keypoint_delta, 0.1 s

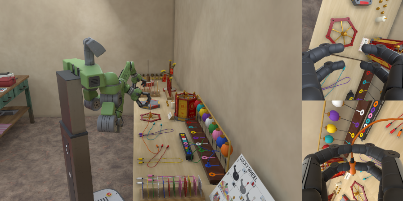R -17 692 1832, 81 58 8, -50 76 -42, 0, tips 19 -7 130, 18 5 130, -18 10 128, -18 -11 128. L -92 721 2294, 34 86 39, 80 -48 36, 28, tips 18 22 131, 18 -22 131, -18 -22 131, -18 22 131. Base. Camera 1019, 0 34 94, 100 0 0

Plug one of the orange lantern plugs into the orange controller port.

R493452530523450496530454497t500522480i500467468m500470474r500531474 L500500500504498502497503499t500500500i500500500m500500500r500500500 B500500500
